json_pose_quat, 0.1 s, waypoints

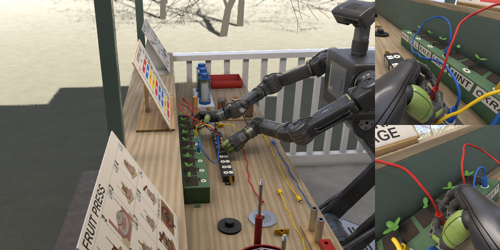R 705 -194 92, 74 36 -58, 52 -84 15, 1, tips 20 36 105, 19 57 108, 7 45 62, -10 43 55, -22 42 50. L 599 -41 50, 79 -18 -58, -35 -92 -20, 0, tips 20 -37 105, 19 -59 108, 7 -45 63, -10 -43 56, -22 -42 50. Base. Camera 814 1607 886, -4 -92 -40, -100 5 -2
{"right": {"position": [0.705, -0.194, 0.092], "rotation": [0.062, -0.844, -0.275, -0.457], "gripper": 0.001, "thumb": [0.020, 0.036, 0.105], "index": [0.019, 0.057, 0.108], "middle": [0.007, 0.045, 0.062], "ring": [-0.010, 0.043, 0.055], "little": [-0.022, 0.042, 0.050]}, "left": {"position": [0.599, -0.041, 0.050], "rotation": [0.004, -0.865, 0.205, -0.458], "gripper": 0.000, "thumb": [0.020, -0.037, 0.105], "index": [0.019, -0.059, 0.108], "middle": [0.007, -0.045, 0.063], "ring": [-0.010, -0.043, 0.056], "little": [-0.022, -0.042, 0.050]}, "base": [0.000, 0.000, 0.000]}

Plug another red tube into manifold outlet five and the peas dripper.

{"right": {"position": [0.703, -0.194, 0.074], "rotation": [0.059, -0.846, -0.275, -0.453], "gripper": 0.000, "thumb": [0.021, 0.055, 0.094], "index": [0.023, 0.037, 0.093], "little": [-0.022, 0.042, 0.051]}, "left": {"position": [0.597, -0.040, 0.032], "rotation": [0.007, -0.866, 0.207, -0.454], "thumb": [0.021, -0.055, 0.094], "index": [0.022, -0.040, 0.095], "middle": [0.007, -0.046, 0.062], "ring": [-0.010, -0.044, 0.056], "little": [-0.022, -0.042, 0.051]}}
